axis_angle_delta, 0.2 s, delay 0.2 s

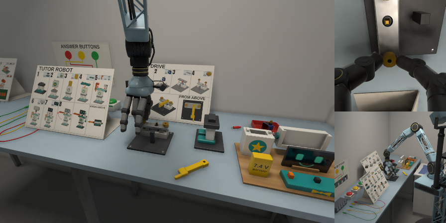R 683 46 82, -3 -1 -100, -98 -21 3, 19, tips 0 -23 175, 30 94 176, 0 19 177, -30 95 176. Base. Camera 246 -341 369, 78 48 -41, 53 -85 0

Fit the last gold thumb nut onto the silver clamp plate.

position: 0.0 0.0 0.0; rotation: 0.00 0.00 -1.00 39.1; gripper: 0.4; thumb: 0.0 0.8 -0.2; middle: 0.0 -1.2 -0.4; ring: 0.0 0.0 0.0
base: 0.0 0.0 0.0
